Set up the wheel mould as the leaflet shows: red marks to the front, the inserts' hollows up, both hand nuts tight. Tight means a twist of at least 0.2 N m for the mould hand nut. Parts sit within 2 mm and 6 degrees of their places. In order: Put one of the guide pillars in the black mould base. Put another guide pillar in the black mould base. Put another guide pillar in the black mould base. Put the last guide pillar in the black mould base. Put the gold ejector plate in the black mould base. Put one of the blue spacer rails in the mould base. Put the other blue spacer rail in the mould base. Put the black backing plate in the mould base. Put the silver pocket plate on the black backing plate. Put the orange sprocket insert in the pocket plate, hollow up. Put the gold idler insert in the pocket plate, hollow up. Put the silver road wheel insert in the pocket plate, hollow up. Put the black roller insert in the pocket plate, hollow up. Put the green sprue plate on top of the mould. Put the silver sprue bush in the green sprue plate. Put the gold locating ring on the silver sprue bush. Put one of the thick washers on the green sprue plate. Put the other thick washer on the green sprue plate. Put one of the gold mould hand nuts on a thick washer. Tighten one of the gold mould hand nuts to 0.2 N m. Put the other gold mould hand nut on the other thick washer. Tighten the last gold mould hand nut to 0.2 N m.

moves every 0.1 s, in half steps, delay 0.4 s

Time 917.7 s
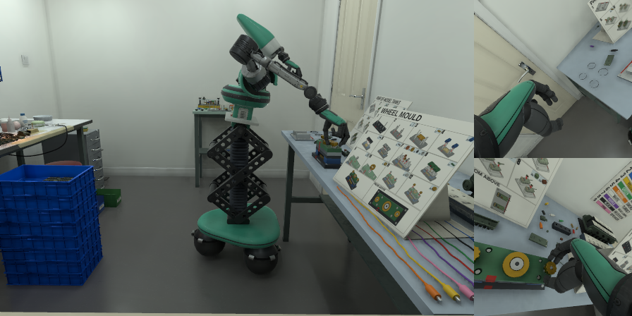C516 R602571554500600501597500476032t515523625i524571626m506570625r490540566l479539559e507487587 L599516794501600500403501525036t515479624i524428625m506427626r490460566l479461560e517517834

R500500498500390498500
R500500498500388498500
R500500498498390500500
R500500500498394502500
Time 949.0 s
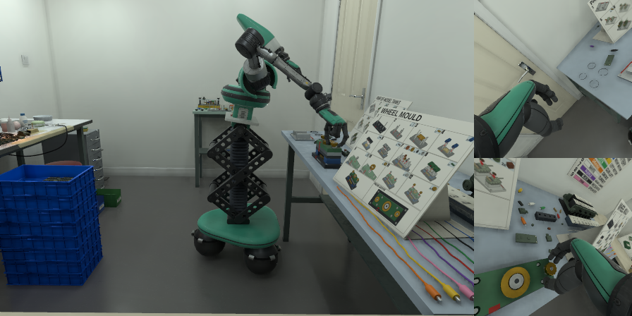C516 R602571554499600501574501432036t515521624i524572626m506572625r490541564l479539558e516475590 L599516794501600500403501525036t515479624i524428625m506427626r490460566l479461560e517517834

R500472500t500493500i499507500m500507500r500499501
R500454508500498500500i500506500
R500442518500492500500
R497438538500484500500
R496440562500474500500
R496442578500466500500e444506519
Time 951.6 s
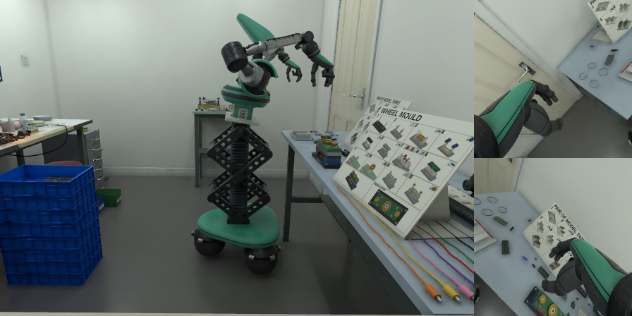C516 R601516621500600500596500527050t515514625i524579626m506580625r490540566l478539560e500488589 L599516794501600500403501525036t515479624i524428625m506427626r490460566l479461560e517517834

hold
hold
hold
hold
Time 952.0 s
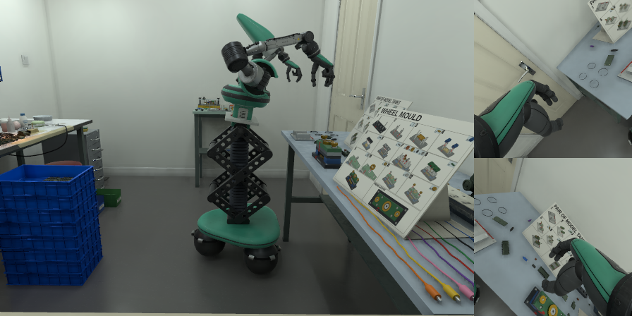C516 R602516621500600500596500527050t515514625i524579626m506580625r490540566l478539560e501488589 L599516794501600500403501525036t515479624i524428625m506427626r490460566l479461560e517517834

hold
hold
hold
hold
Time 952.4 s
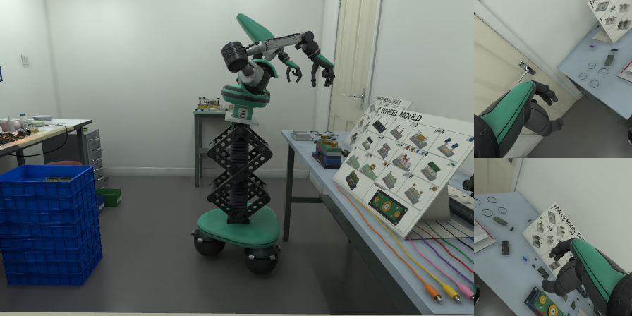C516 R602516621500600501596500527050t515514625i524579626m506580625r490540566l478539560e501488589 L599516794501600500403501525036t515479624i524428625m506427626r490460566l479461560e517517834

done
